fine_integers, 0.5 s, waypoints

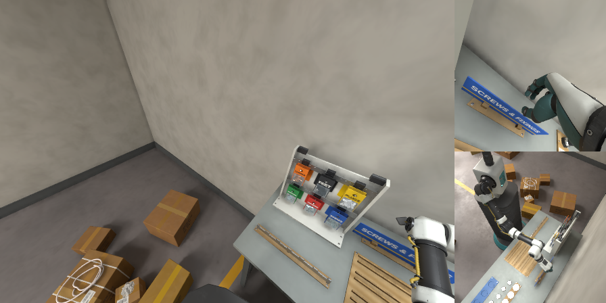R 620 -481 140, 11 -16 -98, 97 -22 14, 24, tips 15 27 125, 24 66 126, 6 66 125, -10 40 67, -21 39 60. Base. Camera 72 33 751, 72 35 -60, 43 -90 0
61969,-48102,14039,23108,18266,-291,2367,1515,2737,12458,2368,6608,12562,614,6599,12485,-1017,4004,6651,-2147,3940,5970,0,0,0

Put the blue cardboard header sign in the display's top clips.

60982,-49056,11301,25056,18887,-10,2351,1528,2738,12462,2368,6675,12501,612,6604,12481,-1023,4026,6659,-2119,3942,5986,2,-5,-1
